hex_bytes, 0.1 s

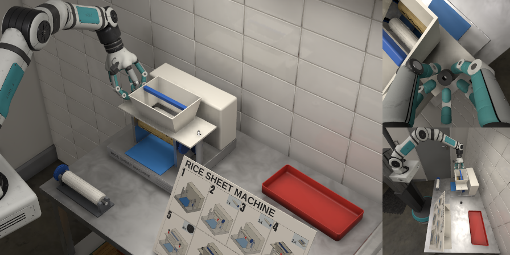R -222 1240 1652, 30 92 -26, -53 38 76, 40, tips 0 -28 147, 26 -9 147, 17 22 147, -16 23 147, -26 -8 146. Base. Camera 1438, -2 65 76, 100 3 0

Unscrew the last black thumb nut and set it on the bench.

8028047FF7ED811A7FBF3800800800800800800800800800800800800800800800800800800
